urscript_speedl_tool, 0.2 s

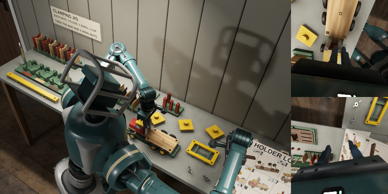R 358 940 588, 1 100 1, 18 -1 98, 56. L 46 1056 922, 1 100 0, -54 0 -84, 12. Base. Camera 1983, 3 68 73, 100 -4 0

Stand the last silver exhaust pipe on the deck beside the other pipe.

speedl(in_tool([0.000, 0.000, 0.000, 0.00, 0.00, 0.00]), a=5) # right
rq_move(124) # right
speedl(in_tool([0.000, 0.000, 0.000, 0.00, 0.00, 0.00]), a=5) # left
rq_move(205) # left
set_base([0.000, 0.000, 0.00])
